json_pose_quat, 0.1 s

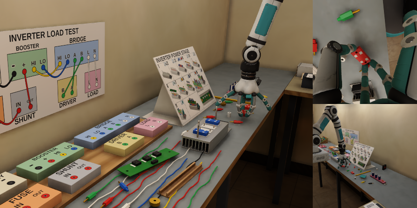R 418 125 40, 0 0 -100, -34 94 0, 42, tips 0 -47 146, 111 -36 130, 12 16 149, -11 16 149, -112 -36 129. Base. Camera 99 1610 523, 43 -85 -30, -89 -46 5
{"arm": {"position": [0.418, 0.125, 0.040], "rotation": [0.001, 0.172, -0.985, 0.000], "gripper": 0.042, "thumb": [0.000, -0.047, 0.146], "index": [0.111, -0.036, 0.130], "middle": [0.012, 0.016, 0.149], "ring": [-0.011, 0.016, 0.149], "little": [-0.112, -0.036, 0.129]}, "base": [0.000, 0.000, 0.000]}

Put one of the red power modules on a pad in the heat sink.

{"arm": {"position": [0.430, 0.164, 0.066], "rotation": [0.002, 0.235, -0.972, 0.000], "gripper": 0.027, "thumb": [0.000, -0.040, 0.145], "index": [0.111, -0.037, 0.129], "middle": [0.012, 0.013, 0.148], "ring": [-0.011, 0.014, 0.148]}}
